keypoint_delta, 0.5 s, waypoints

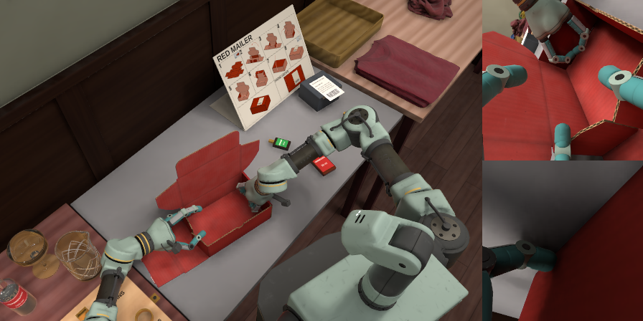R 29 1179 717, -23 92 32, -81 0 -59, 6, tips 0 -14 131, 2 7 130, -9 7 130. L -137 1076 579, 77 26 58, 41 51 -76, 75, tips 0 46 146, 39 -23 147, -40 -23 147. Base. Camera 1185, 0 81 59, 100 0 0

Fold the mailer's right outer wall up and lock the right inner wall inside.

R503528498511493517521497525t500505497i494491494m508494495 L501510501504503490496499506t500503501i500500500m488511499 B500500500
